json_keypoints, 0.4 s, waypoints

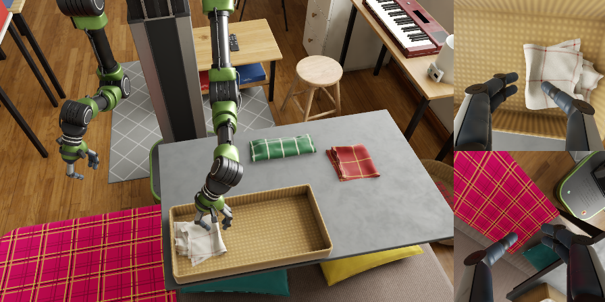R 462 -331 122, 0 0 -100, -77 64 0, 38, tips 0 -28 145, 12 27 147, -12 27 147. L 735 93 73, 20 7 -98, 1 -100 -7, 37, tips 0 28 145, 12 -26 147, -12 -26 146. Base. Camera 1279 95 1115, -63 6 -78, 16 99 -5
{"right": {"points": [461.8, -331.4, 242.1, 484.0, -349.7, 122.0, 439.3, -312.6, 122.1], "thumb": [0.0, -28.2, 145.3], "index": [11.5, 26.8, 146.6], "middle": [-11.5, 27.2, 146.9]}, "left": {"points": [710.5, 84.1, 190.5, 735.2, 64.1, 71.3, 734.6, 121.0, 75.2], "thumb": [0.0, 27.8, 145.2], "index": [11.5, -26.1, 146.5], "middle": [-11.5, -26.5, 146.4]}, "base": [0.0, 0.0, 0.000]}

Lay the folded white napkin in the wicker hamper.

{"right": {"points": [462.1, -330.7, 242.0, 484.0, -349.7, 122.0, 439.5, -312.6, 122.0], "thumb": [0.0, -28.3, 145.2], "index": [11.5, 27.0, 146.5], "middle": [-11.5, 27.3, 146.9]}, "left": {"points": [712.6, 84.4, 220.5, 737.3, 63.3, 101.4, 736.5, 121.2, 105.1], "thumb": [0.0, 28.3, 145.1], "index": [11.5, -26.7, 146.5], "middle": [-11.5, -27.1, 146.4]}, "base": [0.1, -0.1, 0.000]}
